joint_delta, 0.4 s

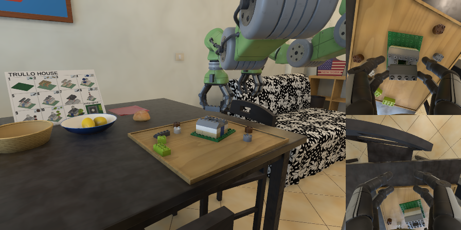R joints 19 -15 74 51 123 143 -75, 477 -338 152, 0 0 -100, -100 2 0, 45, tips 18 -31 147, 18 30 147, -18 30 147, -18 -30 146. L joints -34 -17 76 46 134 131 -171, 429 -49 126, 1 -3 -100, -93 -37 1, 79, tips 19 47 147, 18 -48 147, -18 -38 146, -18 38 145. Torso joints 702. Base. Camera -137 540 303, 80 -54 -26, -56 -83 -1

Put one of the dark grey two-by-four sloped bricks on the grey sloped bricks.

R500500500500500500500499t500500500i500500500m500500500r500500500 L490527467476536449478501t500500500i500500500m500509499r500491499
